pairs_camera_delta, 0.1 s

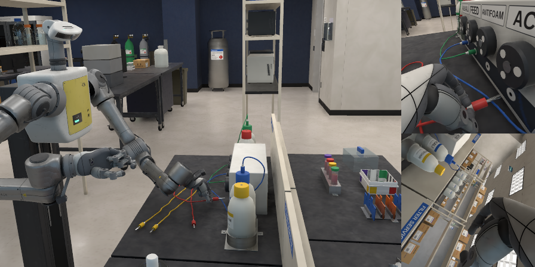R -193 99 1027, 89 12 -44, 46 -34 82, 19, tips 16 26 122, 17 75 123, 7 47 80, -11 44 71. L 48 298 1700, 52 84 16, -13 27 -95, 0, tips 18 -41 123, 19 -60 124, 7 -49 68, -11 -46 60. Base. Camera 772, -3 -96 -27

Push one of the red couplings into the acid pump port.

R: position x=+0 y=+0 z=+0 rotation rx=-0.1 ry=+0.0 rz=+0.0 grip=-1 thumb thumb_x=+0 thumb_y=+1 thumb_z=+0 index index_x=+0 index_y=+0 index_z=+0 middle middle_x=+0 middle_y=+0 middle_z=+0 ring ring_x=+0 ring_y=+0 ring_z=+0 | L: position x=+14 y=+2 z=-1 rotation rx=+0.3 ry=-0.2 rz=+0.6 thumb thumb_x=+1 thumb_y=-6 thumb_z=-2 index index_x=+1 index_y=+6 index_z=-3 middle middle_x=+0 middle_y=+0 middle_z=+0 ring ring_x=+0 ring_y=+0 ring_z=+0 | base forward=+0 left=+0 turn_left=+0.0
